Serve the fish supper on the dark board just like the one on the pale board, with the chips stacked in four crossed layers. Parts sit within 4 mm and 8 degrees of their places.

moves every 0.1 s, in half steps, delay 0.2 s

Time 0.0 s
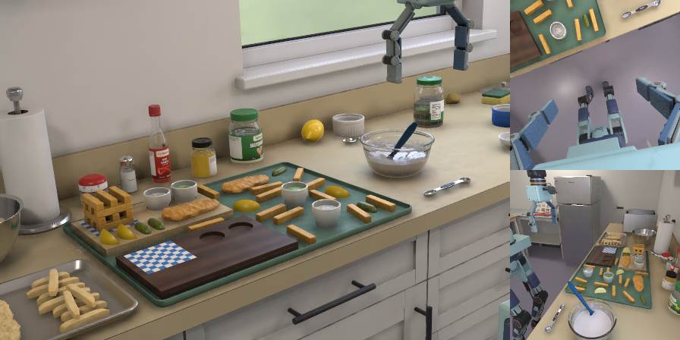C519 R569561539499600500586500551138e594483455

hold
B503499500
B513497500
B525494500
B537491500
B547489500
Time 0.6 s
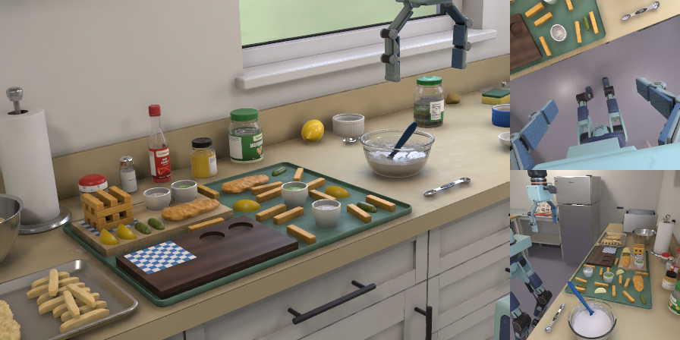C519 R568561542499600501586500551138e594483457

B555487500
B559486500
B561486500
B560486500
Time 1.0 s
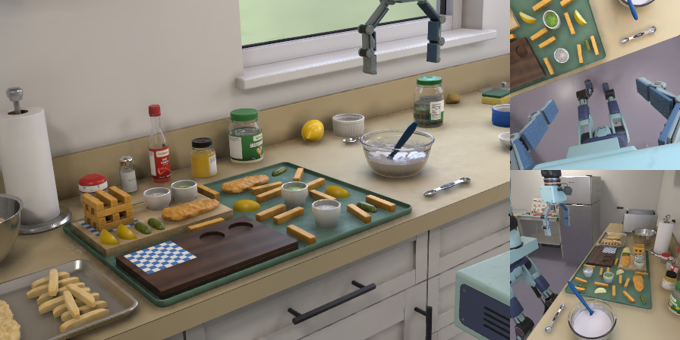C519 R561561563499600500586500551138e588483476

B557487500
B550488500
B542490500
B531492500
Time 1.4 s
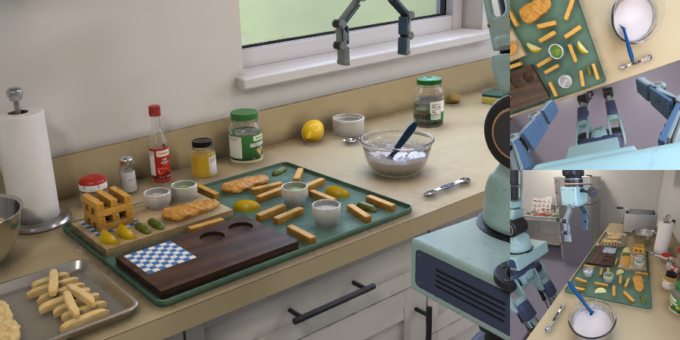C519 R553562589499600500586500551138e580483502

B520495500
hold
hold
hold
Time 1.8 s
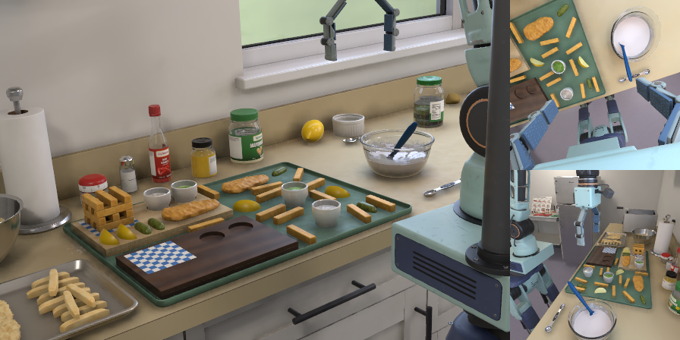C519 R550562601499600500586501551138e575483517

hold
hold
hold
hold
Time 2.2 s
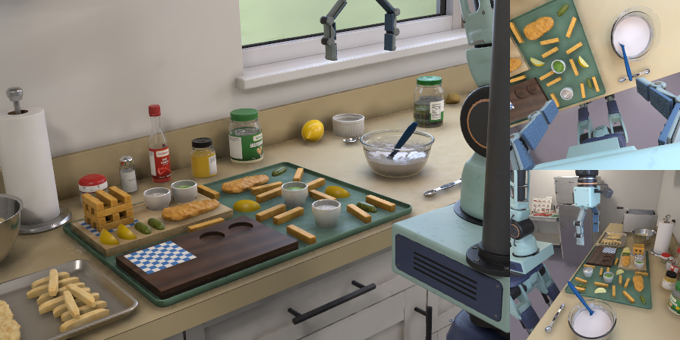C519 R550561600499600500586500551138e575483517

R492504503500494500460
R481510508500484500460
R469516512500476500460
R463520514500470500460
R458524518500466500460
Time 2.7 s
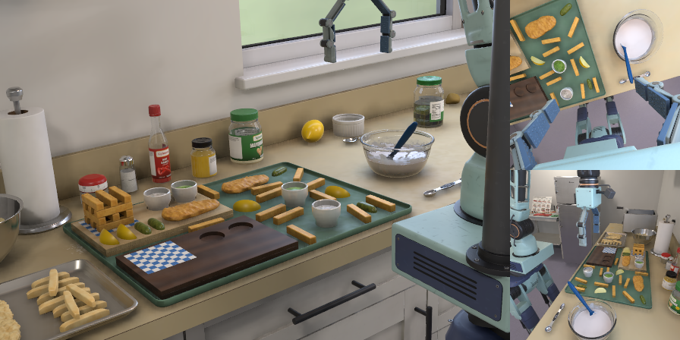C519 R548562601499600500583501555130e574483518

R455524518500464500462
R455526518500464500500
R455528518500464500500
R455528518501462502500
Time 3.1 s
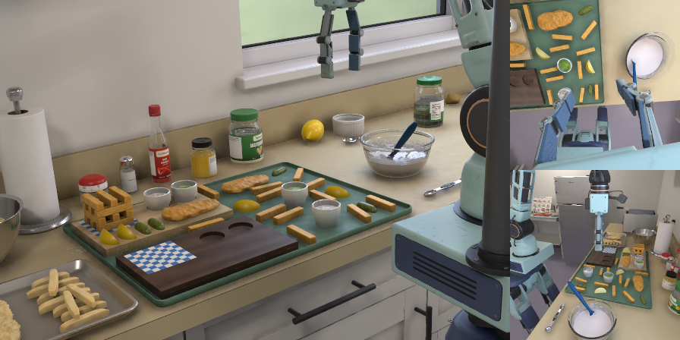C519 R539567605500600500567500574075e570486524

R455530518501462502500
R455530518501464502500
R454532519500464500500
R455534518500464500500
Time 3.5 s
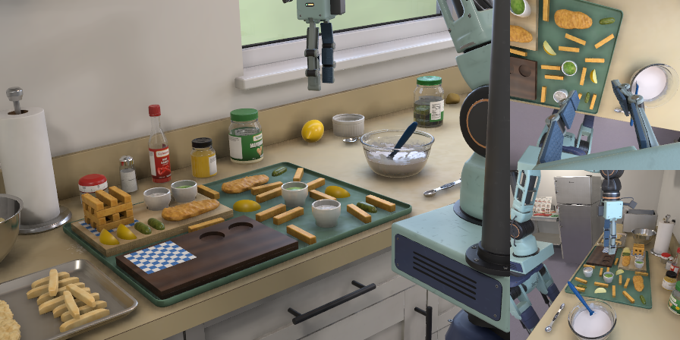C519 R529574609500600500543500590066e565490530

R454536519500462500500
R455536518501464502500
R455538518501464502500
R455540518501464502500
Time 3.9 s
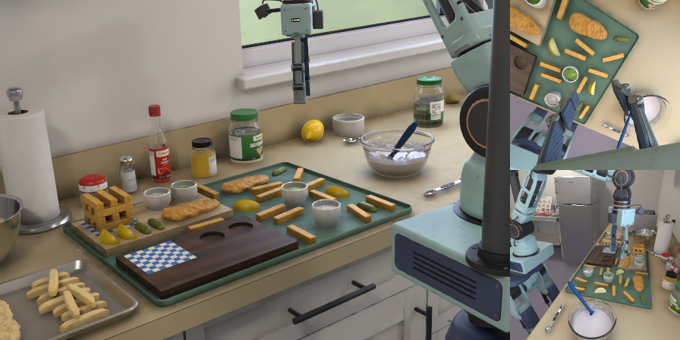C519 R519581613500600499516501599066e559495537

R455542518500464500500
R454546519500462500500
R454550519501462502500
R455552518501464502500
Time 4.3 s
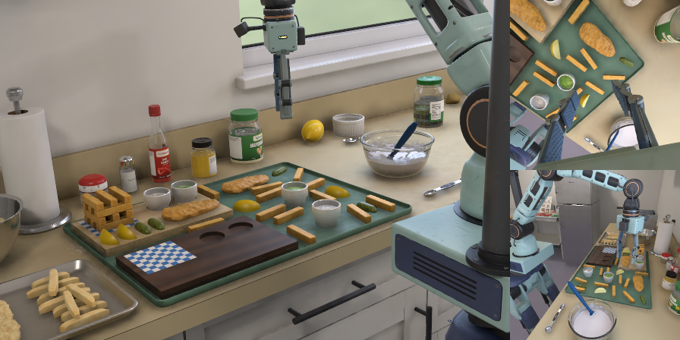C519 R510589616500600500491500600066e554502544

R455556518501464502500
R454562519500462500500
R455566518500464500500
R461564516501468502500
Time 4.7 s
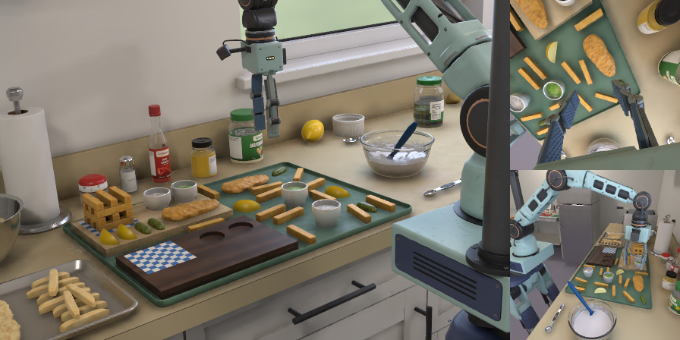C519 R499601620500600499460500592066e548512551

R469556512501474502500
R476544509501482502500
R482532507501488502500
R492516503
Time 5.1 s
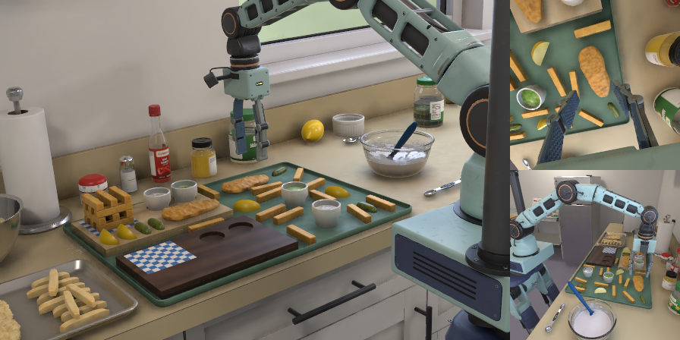C519 R490615624500600499439501579066e543524557

R498504501500498500500
R500500500
hold
hold
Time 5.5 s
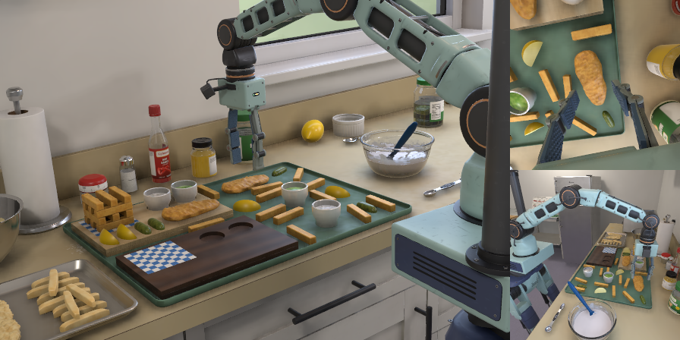C519 R488620625500600499434501575066e541528559

hold
R499512496
R499526493501500502500
R499536496
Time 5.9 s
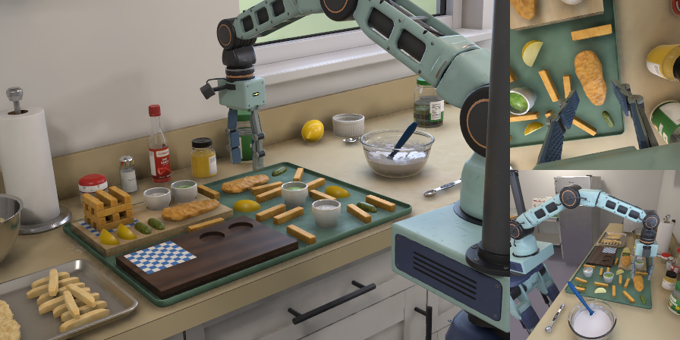C519 R488620625500600500434500575066e541528559

R502536499
R500534500
R500526500
R500516500
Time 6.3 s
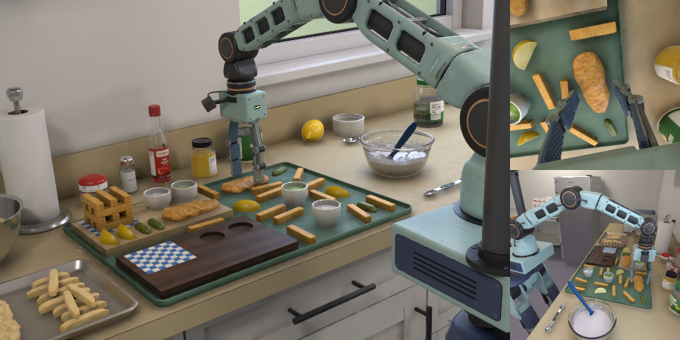C519 R488628624500600500434500575066e541529559

R500508500
hold
hold
R500498500500500500482
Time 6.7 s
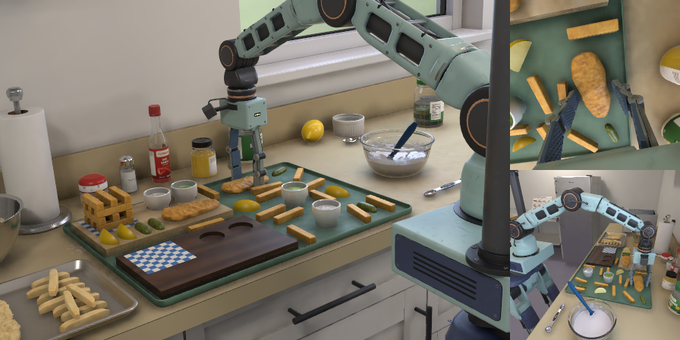C519 R488631624500600500434500575066e541531560

hold
R500500500
hold
hold
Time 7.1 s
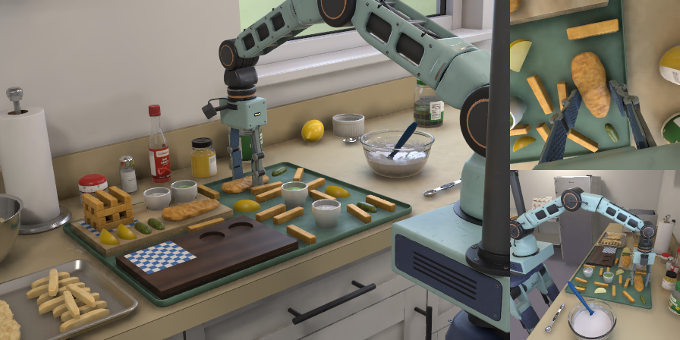C519 R488630624500600500434500575054e540531560

hold
R500498500
R500484500
R499464496
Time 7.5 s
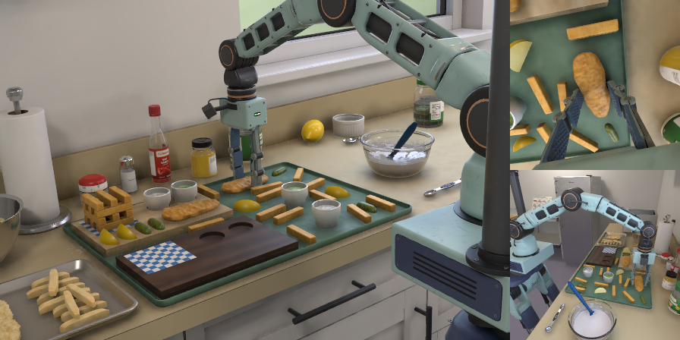C519 R488630624500600500434500576050e540531560

R500448474
R503442449500502500500
R503454421e508422443
R504476399500504500500e507424435
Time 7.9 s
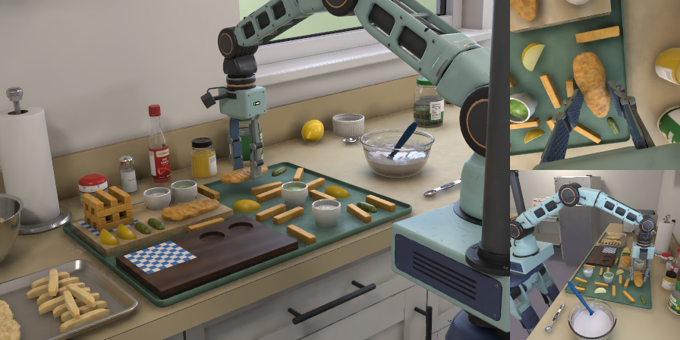C519 R488622620499600500435500576050e542526558

R502492391
R504496389499504498500
R505500391499504498500
R504500389499504498500
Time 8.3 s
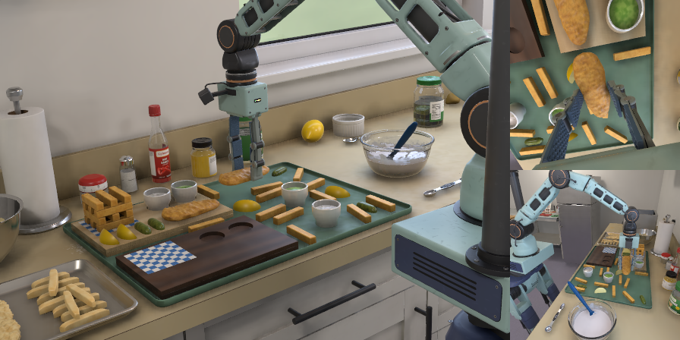C519 R489617598499600501436499577050e544509544

R504498392499504498500
R502498391497504500500
R503500388497504500500
R504500389499504498500
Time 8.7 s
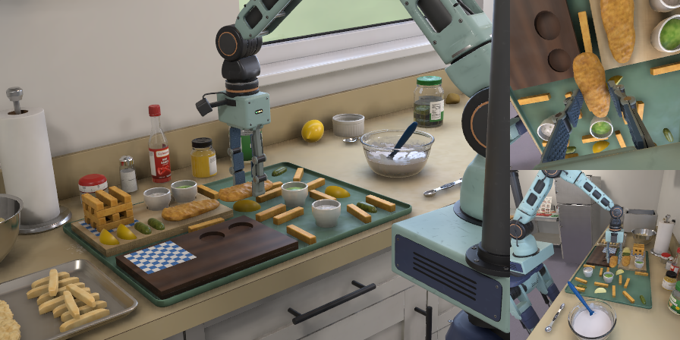C519 R490617574500600501439499579050e547498531

R504500392
R503502395497504500500
R503510408
R503518426500502500500
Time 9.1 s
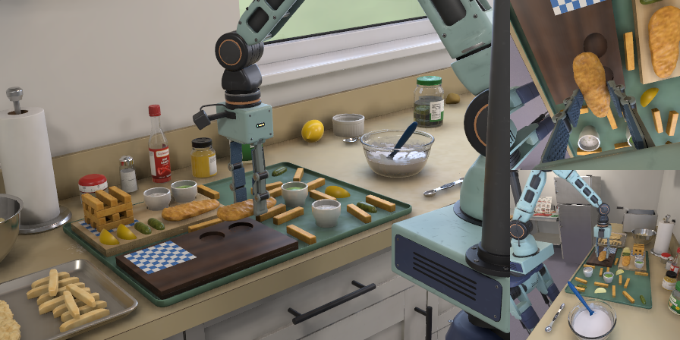C519 R491618550500600501441499581050e550492520

R502524455
R501524476
R499516493
hold
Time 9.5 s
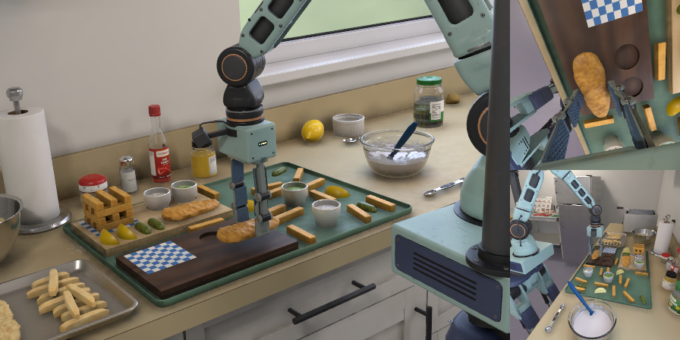C519 R491622536500600501443499582050e550490513

hold
hold
R504508499498502501500
R506514498
R504514499500502500500
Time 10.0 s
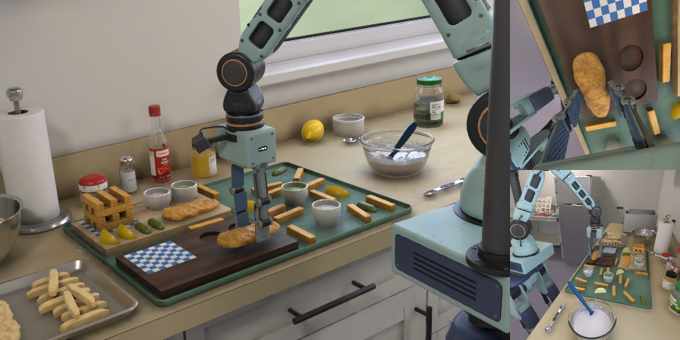C519 R491623536500600501442499582050e549491514

R502510499
R502508499
R500506500500500500516
hold
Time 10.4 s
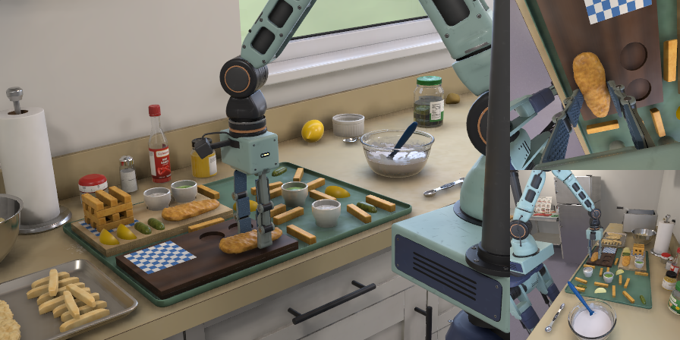C519 R492626535500600500444500583050e548491515

hold
hold
R500496500500500500504
R502482503
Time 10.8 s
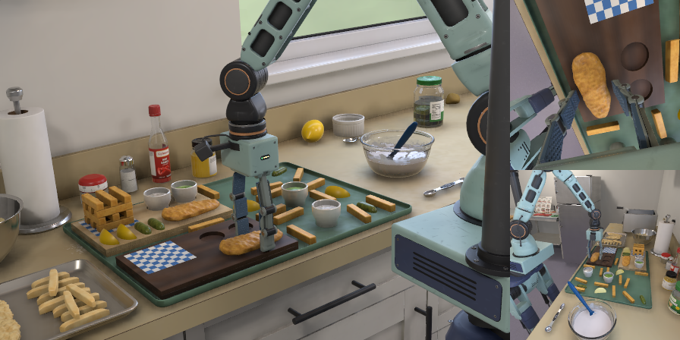C519 R492627535500600500444500583066e547492515

R509468508500504500500
R531460524500514500500
R554460542500522500500
R572472555500530500500
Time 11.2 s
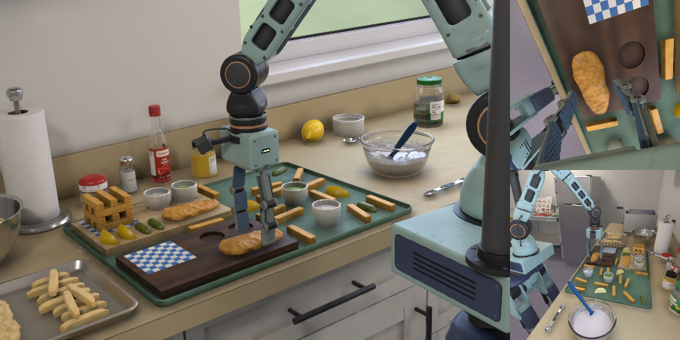C519 R493623536500600500445500583070e550490514

R582486565499534498500
R584496566499534498500
R582500565500534500500
R573500557502530499500
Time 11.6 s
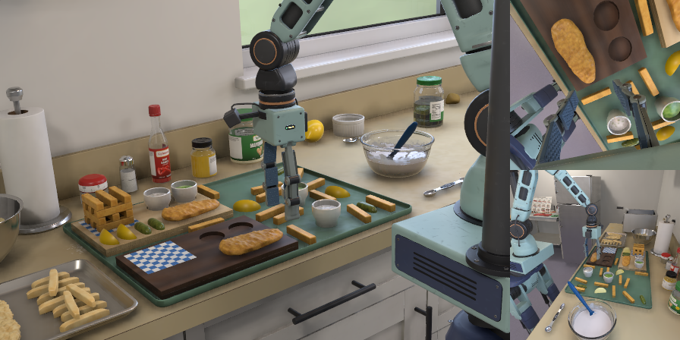C519 R505617546499600500461499592070e561486513

R560502547500524497500
R539508533500518497500
R526512520502512499500
R512508508e493500501
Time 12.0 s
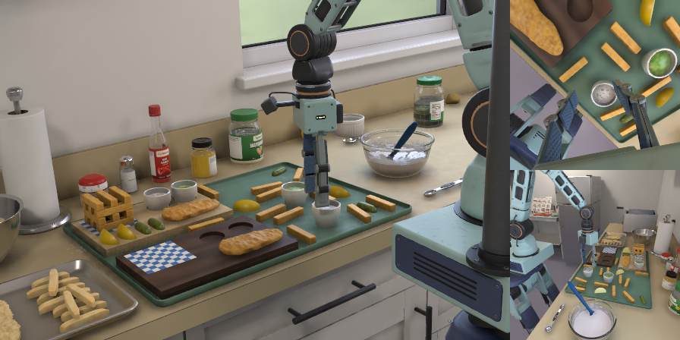C519 R523617560499600500486500599070e566485516

hold
R498500501500500500500
hold
R500500500
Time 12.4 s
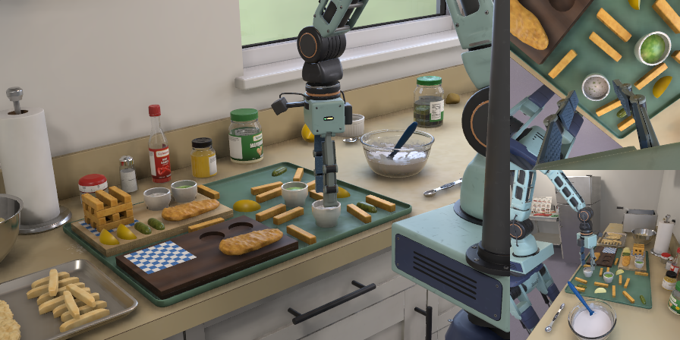C519 R527619563500600500491500600070e566485516

hold
hold
hold
R500500497
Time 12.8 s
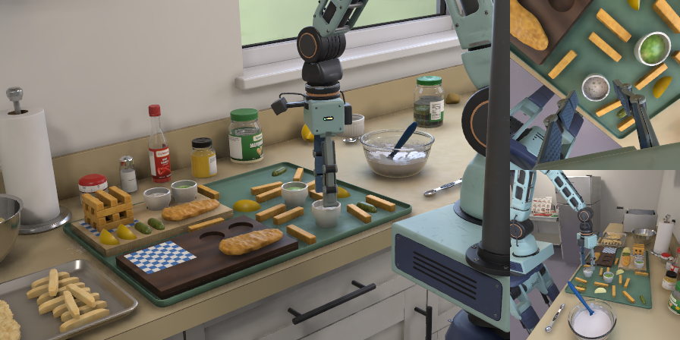C519 R527619563500600500491500600070e565485517

hold
hold
hold
R500516503
R499532506
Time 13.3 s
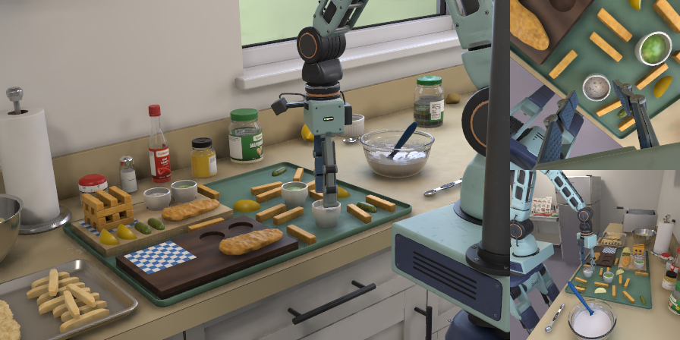C519 R527619563500600500491500600070e566485516

R499536506
R501528502
R502516499
R500508500
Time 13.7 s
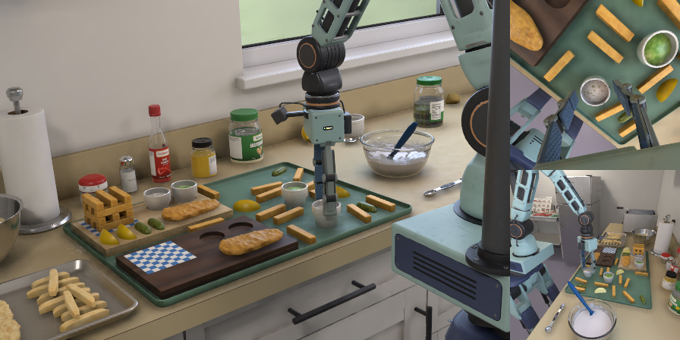C519 R527624564500600500491500600070e562487520

hold
hold
R500500500500500500484
hold
